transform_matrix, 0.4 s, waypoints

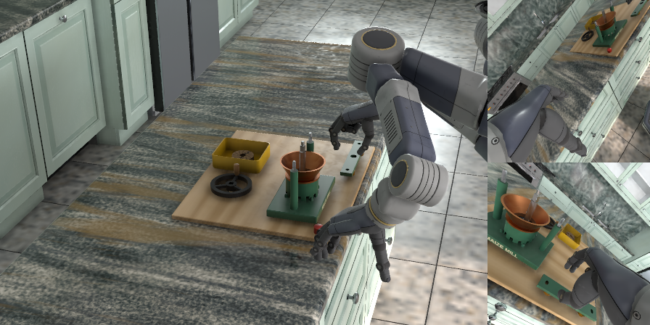R 391 -367 968, 19 -2 -98, 97 -15 19, 44, tips 15 17 124, 24 76 125, 7 76 125, -10 40 66, -21 39 60. L 369 290 1084, 0 0 -100, -82 57 0, 96, tips 15 12 123, 21 -105 124, 4 -106 125, -13 -107 122, -28 -104 102. Base. Camera 384 1392 1865, 14 -87 -47, -99 -14 -3
right matrix: 0.152 0.970 0.187 0.391 0.988 -0.151 -0.019 -0.367 0.010 0.188 -0.982 0.968; gripper: 0.044; thumb: 0.015 0.017 0.124; index: 0.024 0.076 0.125; middle: 0.007 0.076 0.125; ring: -0.010 0.040 0.066; little: -0.021 0.039 0.060
left matrix: -0.573 -0.819 -0.002 0.369 -0.819 0.573 0.004 0.290 -0.003 0.004 -1.000 1.084; gripper: 0.096; thumb: 0.015 0.012 0.123; index: 0.021 -0.105 0.124; middle: 0.004 -0.106 0.125; ring: -0.013 -0.107 0.122; little: -0.028 -0.104 0.102
base: 0.000 0.000 0.000

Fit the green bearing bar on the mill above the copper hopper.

right matrix: 0.182 0.983 0.003 0.377 0.983 -0.182 0.000 -0.413 0.001 0.003 -1.000 0.945; index: 0.023 0.076 0.125; ring: -0.010 0.040 0.065; little: -0.021 0.039 0.059
left matrix: -0.574 -0.819 -0.001 0.369 -0.819 0.574 0.004 0.290 -0.003 0.003 -1.000 1.084; index: 0.021 -0.106 0.124
